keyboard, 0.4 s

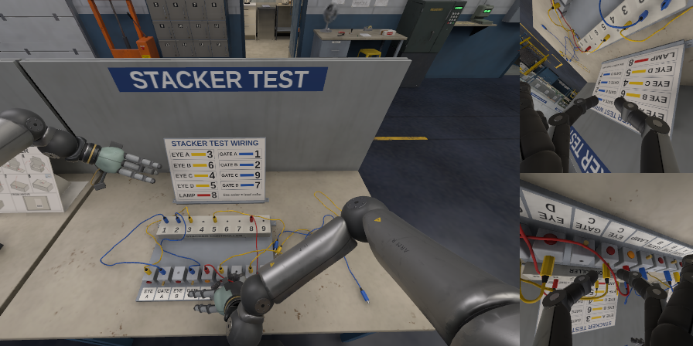R -109 702 209, -33 72 61, -87 1 -49, 27, tips 0 -22 145, 23 102 129, 0 23 147, -23 103 129. L -361 476 478, 73 65 22, -62 49 61, 23, tips 0 21 145, 23 -102 129, 0 -19 147, -23 -99 133. Base. Head 0 45. Camera 790, 0 71 70, 100 0 0

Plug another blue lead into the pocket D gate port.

R> d8 r28 s16 k7 q1 l3 x3 middle 0 -2 0
